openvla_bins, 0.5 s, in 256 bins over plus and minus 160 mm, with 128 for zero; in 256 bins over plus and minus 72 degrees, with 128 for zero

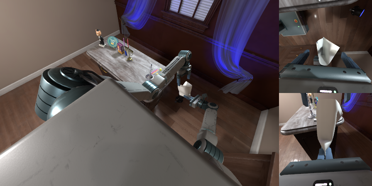R 408 28 842, -55 -41 73, 80 -52 31, 2. L 365 -99 783, 26 75 60, 80 -52 30, 110. Camera 1614, 0 -51 -86

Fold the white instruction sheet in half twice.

128 128 128 128 128 128 10 134 146 141 128 128 128 197
